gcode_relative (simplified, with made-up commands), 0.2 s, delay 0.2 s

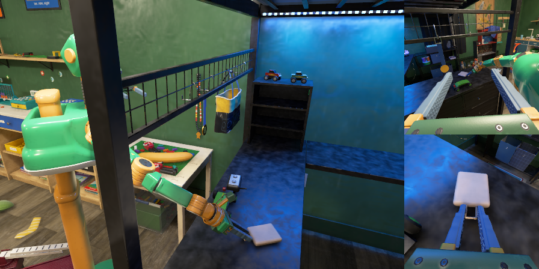R 488 -510 21, 74 -15 -65, -20 -98 1, 23. L 241 81 401, 30 -95 -10, -95 -30 3, 80. Camera 81 -1070 660, 36 85 -37, 92 -39 1

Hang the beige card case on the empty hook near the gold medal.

T1 G91 G1 X-1.6 Y2.8 Z13.4 A0.0 B0.0 C0.0 S0.0
